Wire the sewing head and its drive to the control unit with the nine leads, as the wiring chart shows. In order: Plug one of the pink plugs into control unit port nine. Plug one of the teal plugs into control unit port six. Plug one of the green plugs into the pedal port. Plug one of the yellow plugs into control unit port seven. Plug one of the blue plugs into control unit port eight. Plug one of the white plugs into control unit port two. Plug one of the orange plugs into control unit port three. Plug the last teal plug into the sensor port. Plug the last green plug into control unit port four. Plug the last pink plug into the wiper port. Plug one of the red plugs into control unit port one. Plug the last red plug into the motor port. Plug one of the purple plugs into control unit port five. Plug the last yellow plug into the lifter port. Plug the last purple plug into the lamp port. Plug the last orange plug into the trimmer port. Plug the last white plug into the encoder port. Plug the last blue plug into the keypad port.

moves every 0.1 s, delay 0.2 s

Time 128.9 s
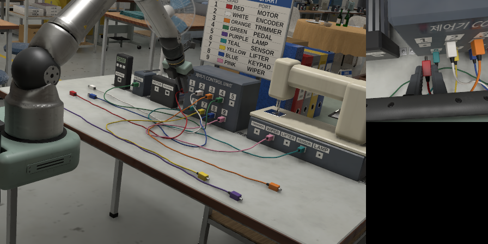C519 R515613683532587538577500436015e456512597

R505500504
R509500509500501500500
R509500510
R507499508
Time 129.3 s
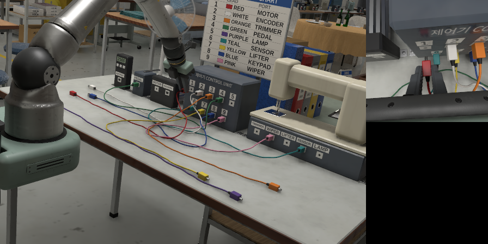C519 R517613685532587538576500435015e457514598

R506500506
R506500506
R507500507
R508501508
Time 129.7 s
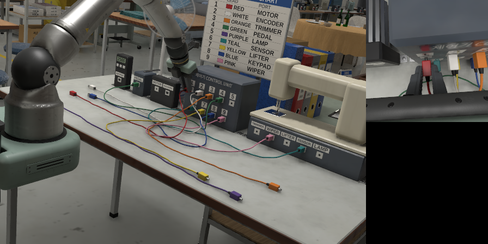C519 R519612687532587537576500435015e458517599

R507501508501500499500
hold
R505501506
hold
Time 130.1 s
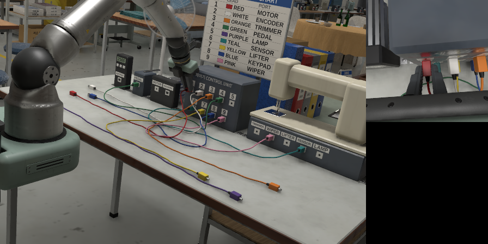C519 R520613688532588537576500435015e459518600

hold
R502501502501500499500
R499500499500500500500
R499500498
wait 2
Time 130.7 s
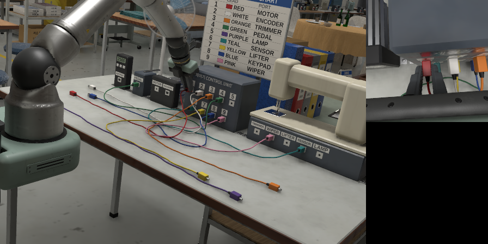C519 R520613688532587537576500435015e459517600

R500500500500500500500
hold
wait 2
R500500500500500500515
hold
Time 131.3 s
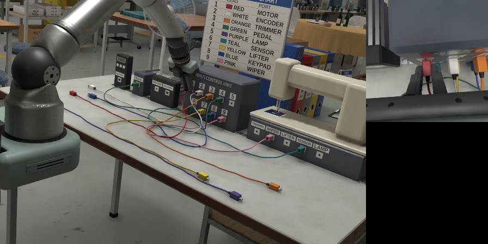C519 R520613688532587537576500435015e459517600

hold
hold
R496495498
R488483493499498500500
R477476492499494500500
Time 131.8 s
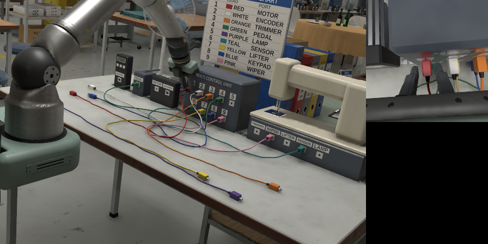C519 R520612688532587537576500435030e458517599

R465482498500488500500
R457493505500483500500
R453501511500482500500
R453505513500482500500
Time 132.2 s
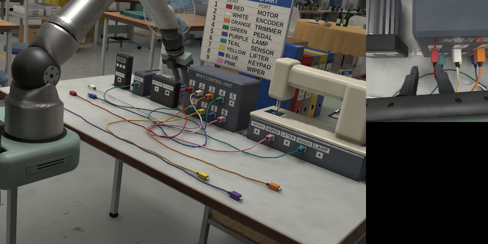C519 R505604686525587542586499449030e455507592

R454507514500481501500
R454508514500481501500
R454509514500482500500
R453509514501482500500
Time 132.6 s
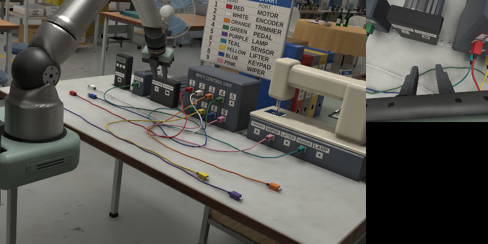C519 R487607690514587546596499472030e454506591

R454509513500482501500
R455509513500482501500
R454508513501482500500
R454508512501481500500
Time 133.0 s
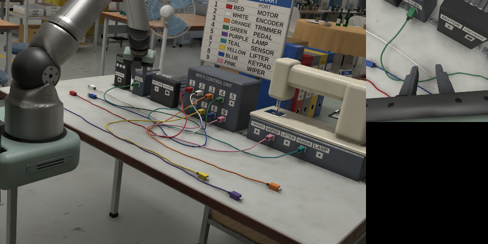C519 R463611696499587549600500503030e455509593

R453509512500481500500
R454509513500482501500
R453508512500482501500
R454508512500482500500
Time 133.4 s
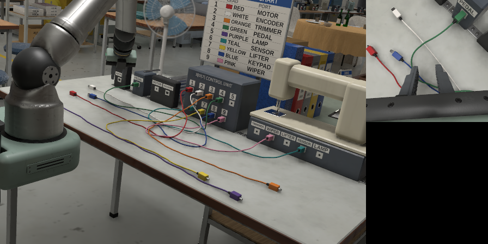C519 R445615700487587547596499528030e456514598

R454508512500482500500
R454509512500482501500
R455510511500482501500
R459513510501482500500
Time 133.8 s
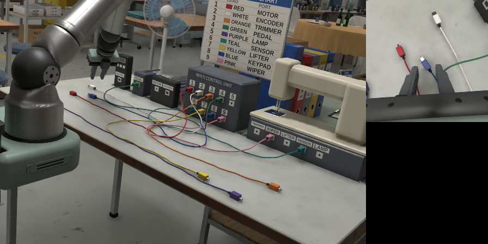C519 R424618704474587542584500554030e455522605

R468518508501484500500
R479518505500488500500
R490510502500494500500
hold
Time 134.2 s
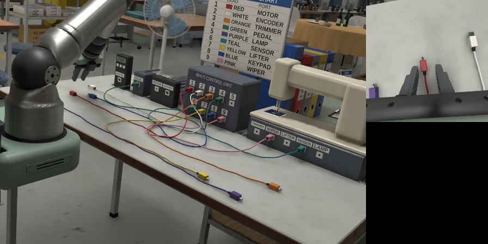C519 R408625708464587534568500573030e454532613

hold
R500501500
hold
R500501500
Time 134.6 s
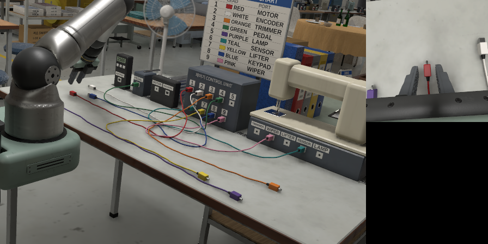C519 R406627708463587533566500575030e454533613

R500511500
R499524500
R499527500
R500522500500500501492
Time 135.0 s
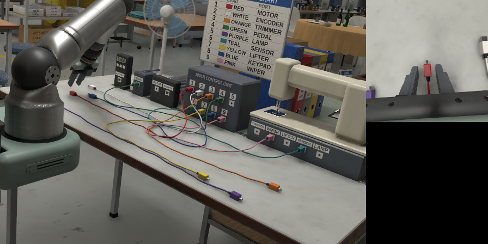C519 R406632708463587533566500575030e453536615

R500514500
R500507500
hold
hold
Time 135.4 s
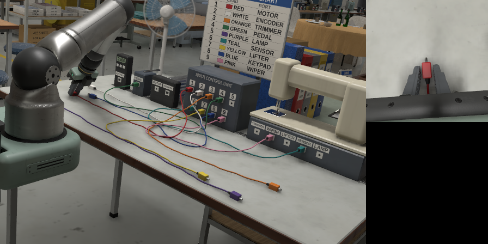C519 R405639708462587533566500575022e454540616

R500500500500500500478
hold
hold
hold
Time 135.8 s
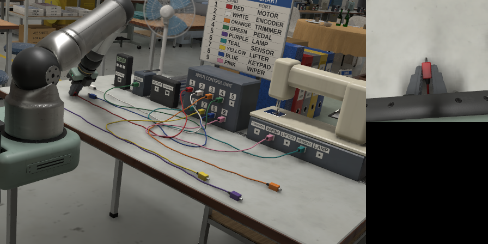C519 R406639708462587533566500575015e454540616

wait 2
R501486500500504500500
R503473501500508500500
R509470500500513499500
R516474501500516500500
R523478500500518500500
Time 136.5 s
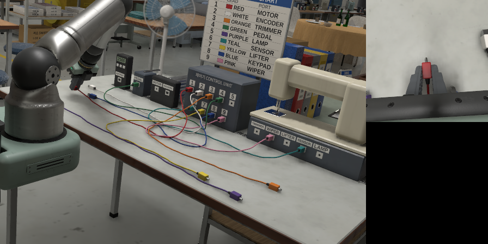C519 R408630708467587537574500567015e451531613

R530484499500519500500
R532490499500518500500
R534494498499518500500
R534496498500518499500
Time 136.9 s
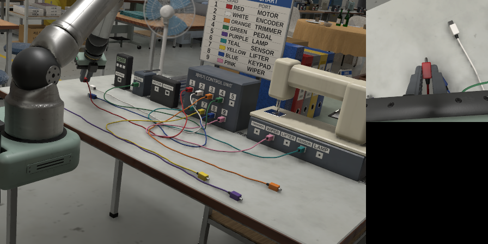C519 R420622708478586545590500544015e448521608

R534497498500518499500
R535497498500519500500
R535497498500519500500
R534497498500518499500
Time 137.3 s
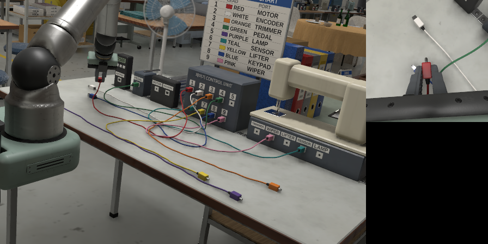C519 R435621708491587549599500516015e444516606

R534497498500518499500
R535497497500518500500
R535497497500519500500
R534498497500519500500
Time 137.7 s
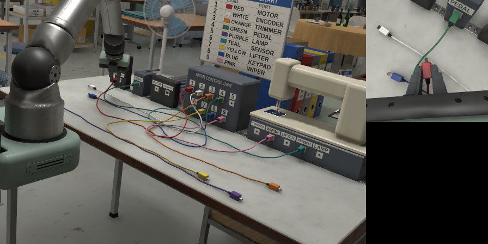C519 R451619708506587550599500488015e439515607

R533498497499518499500
R535500498499518499500
R535502500500518500500
R533505502501519500500
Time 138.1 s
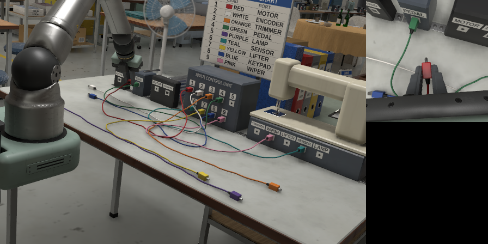C519 R466619708520587545592500461015e434516609

R530510504500518500500
R525515508500513499500
R519518510500509499500
R510512507
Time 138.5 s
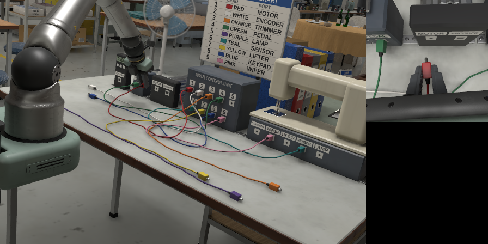C519 R479623710530587539579500439015e432525615

R503504503500501500500
hold
hold
R504500504
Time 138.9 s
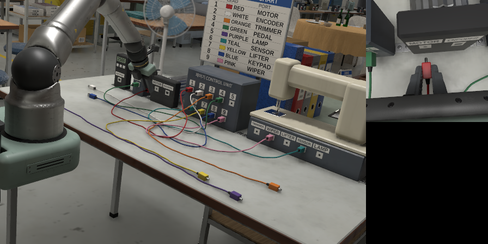C519 R482626712532587538576500435015e433529618

R509500509
R510501510
R507500508
R505499506
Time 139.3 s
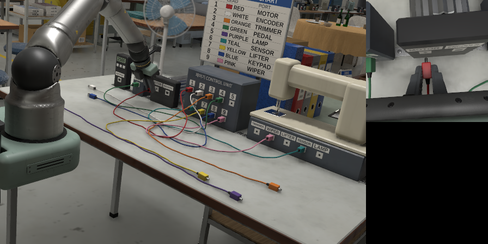C519 R485626716532587538576500435015e435533619

R506500506
R507501507
R507501508
R507501508
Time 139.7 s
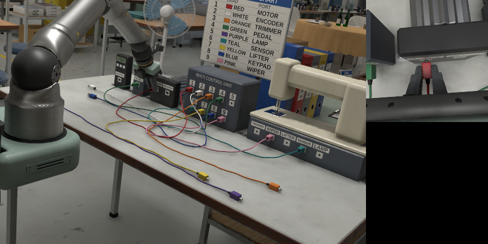C519 R486626717532587537576500435015e437536620

hold
hold
R502501502501500500500
R499501499500500500500
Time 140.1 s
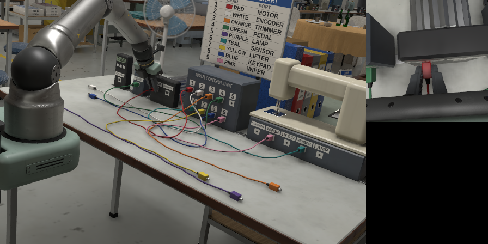C519 R487626718532587537576500435015e437537620

hold
hold
R499501498500500500515
hold
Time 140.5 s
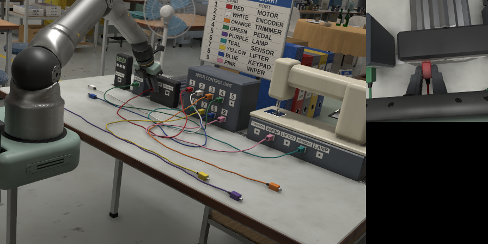C519 R487626718532587537576500435015e437536620

hold
hold
R498498500
R493487495500499500500
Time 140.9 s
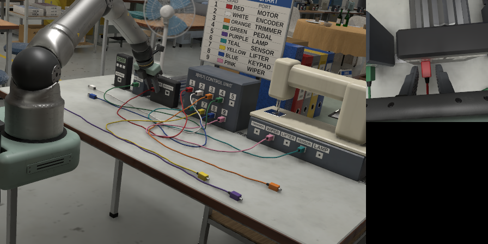C519 R486626717532587537576500435030e437535620

R485477489500496500500
R475477485500490500500
R468485485499485500500
R464492485499482500500
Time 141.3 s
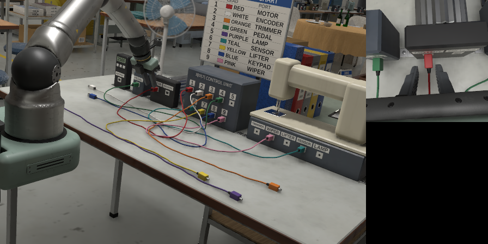C519 R480618713529587540581500442030e434525615

R462497486500482500500
R461500486500482501500
R461502487500482501500
R462503486500483500500
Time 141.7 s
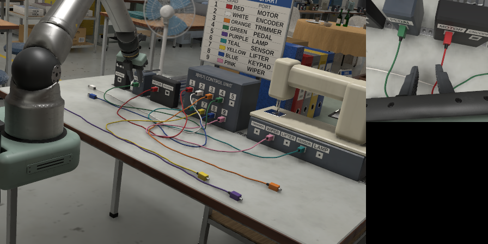C519 R461616705515587547595500469030e435513607

R460503486500482500500
R460503486500482501500
R462503486500482501500
R461503486500482500500
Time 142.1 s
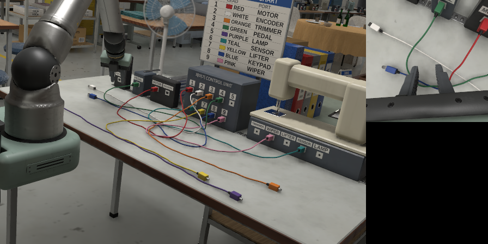C519 R446618699504587549600500493030e437508601

R460503486500482500500
R460503486500482501500
R461503485500482501500
R461503485500483500500
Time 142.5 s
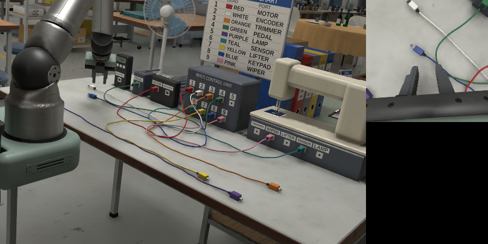C519 R427619690488587548597500524030e441506597

R461503485500483500500
R460503485500482501500
R461504485500482501500
R461505485500482500500
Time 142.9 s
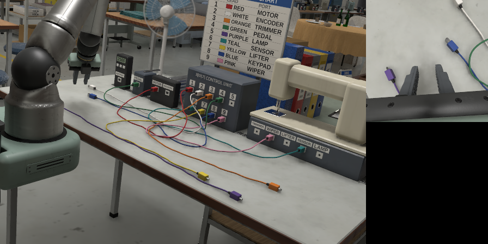C519 R412620684477587545589500546030e444506596

R462507485500482500500
R470512487499484501500
R479516491500486501500
R488511495500492500500
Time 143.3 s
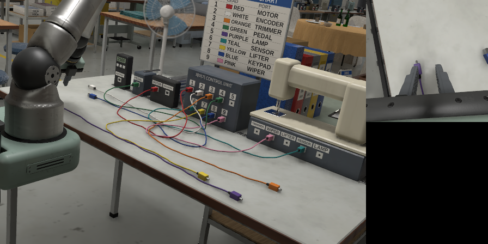C519 R395624676465587536572500570030e447509598

hold
hold
hold
hold
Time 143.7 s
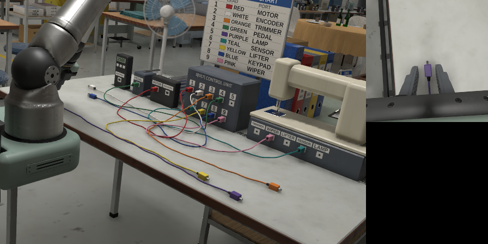C519 R393626675464587534568500573030e448512600

hold
R500514501500499500500
R499528501
R499528501
R500520499500500500492
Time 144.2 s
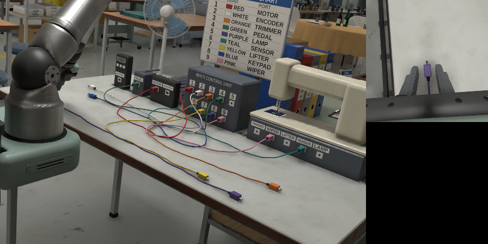C519 R393631675463587534568500574030e448515604

R501512499
R500506500
hold
hold
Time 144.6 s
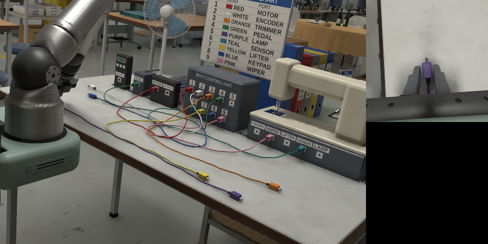C519 R393638675463587534568500574022e448519607

R500500500500500500478
hold
hold
hold
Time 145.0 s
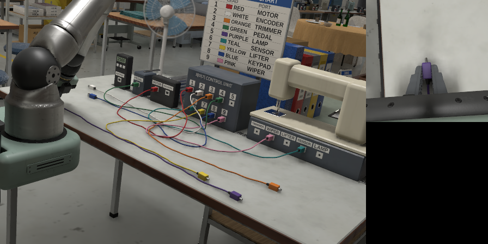C519 R393639675463587534568500574015e447519607

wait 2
R501482501500503500500
R504464502500506500500
R512457508500509500500
R522459517500511500500
R531466524500512500500
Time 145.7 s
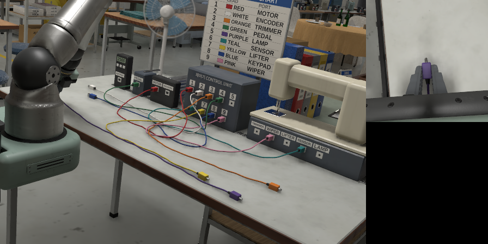C519 R396626677467587537574500567015e446510600

R537475527500512501500
R541482530500512501500
R543486531500512500500
R545488529500512499500
